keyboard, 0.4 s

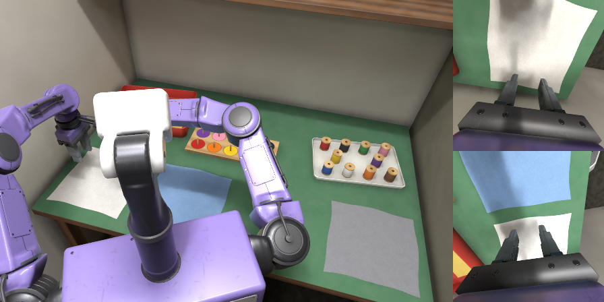R -275 789 719, 0 100 0, -27 0 -96, 43. L -444 789 768, 0 100 1, -27 1 -96, 43. Base. Camera 1699, 1 71 70, 100 -2 0

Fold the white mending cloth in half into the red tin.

L> w1 B -1 0 0.1
